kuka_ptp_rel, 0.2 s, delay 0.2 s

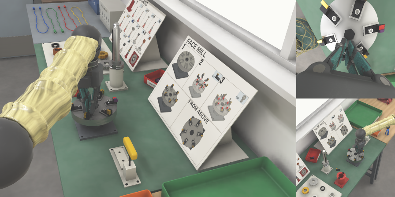R joints 108 33 82 97 104 90 5, 758 -62 113, 0 -1 -100, 85 -53 1, 8. Torso joints 476. Camera 571 -915 700, 35 76 -54, 92 -39 5

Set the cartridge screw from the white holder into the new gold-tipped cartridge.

PTP_REL {A1 0.06, A2 -0.02, A3 0.02, A4 0.09, A5 0.01, A6 0.00, A7 0.11}
GRIP(0.0)
